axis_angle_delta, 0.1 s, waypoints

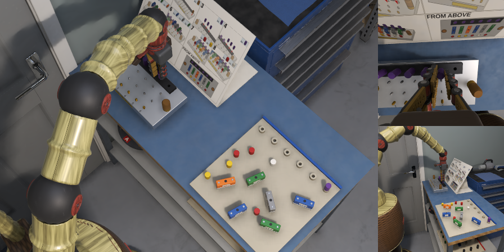R 602 374 91, 0 0 -100, 10 -100 0, 14. Camera 185 -400 1658, 22 33 -92, 80 -60 -3

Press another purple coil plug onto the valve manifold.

position: 0.1 0.0 -0.6; rotation: -0.32 -0.12 -0.94 0.6; gripper: 0.0
